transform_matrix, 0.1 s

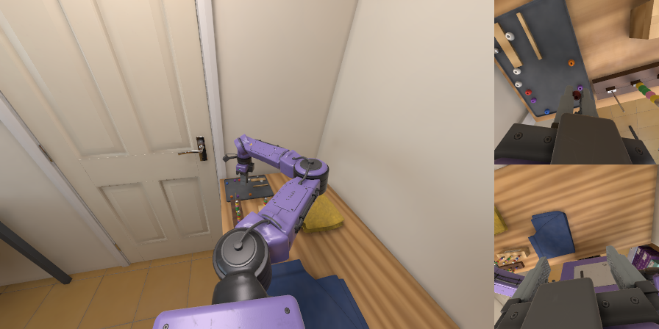R 355 47 496, 0 0 -100, 0 -100 0, 94. L 114 738 107, 0 1 -100, -41 -91 0, 14. Base. Head 84 33. Camera 59 89 635, 9 83 -55, 99 -10 0
right matrix: 1.000 0.000 -0.001 0.355 0.000 -1.000 -0.001 0.047 -0.001 0.001 -1.000 0.496; gripper: 0.094
left matrix: 0.912 -0.410 0.000 0.114 -0.410 -0.912 0.005 0.738 -0.002 -0.005 -1.000 0.107; gripper: 0.014
base: 0.000 0.000 0.000
head: 1.466 0.577

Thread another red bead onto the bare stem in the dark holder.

right matrix: 1.000 0.000 -0.001 0.355 0.000 -1.000 0.001 0.047 -0.001 -0.001 -1.000 0.496
left matrix: 0.977 -0.211 0.000 0.097 -0.211 -0.977 -0.003 0.713 0.000 0.003 -1.000 0.127; gripper: 0.010
